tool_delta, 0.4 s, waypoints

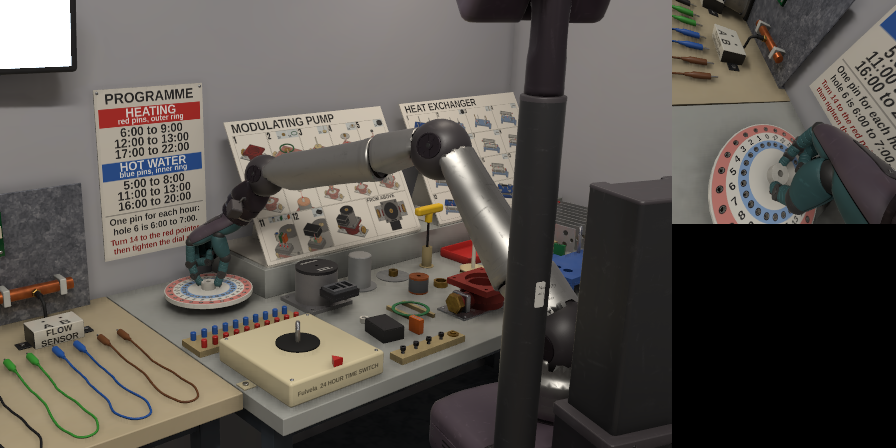R -238 539 1445, 1 100 0, -98 1 19, 11, tips 15 28 124, 15 64 125, 7 44 67, -9 40 59, -21 40 54. Base. Camera 585, 0 28 96, 100 -1 0

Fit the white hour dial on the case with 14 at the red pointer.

R503496430500500520489t502522493i504480492m500500497r499501498l500501498
